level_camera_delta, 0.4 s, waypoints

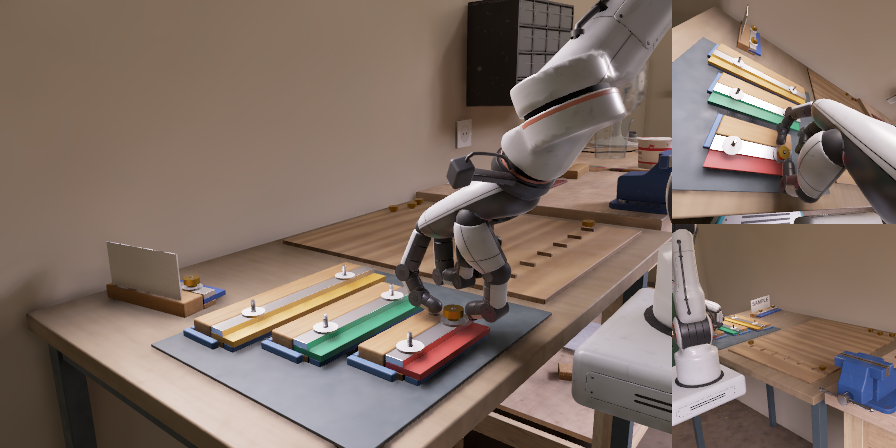R 135 282 646, 0 100 0, -46 0 89, 7, tips 10 45 154, 40 85 156, 9 63 99, -14 59 88, -30 57 79. Camera 317, -1 24 97, 100 4 0

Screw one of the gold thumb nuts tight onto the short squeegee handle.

R500500500500500500493t507510499i495489498m500500500r500500499l500500500
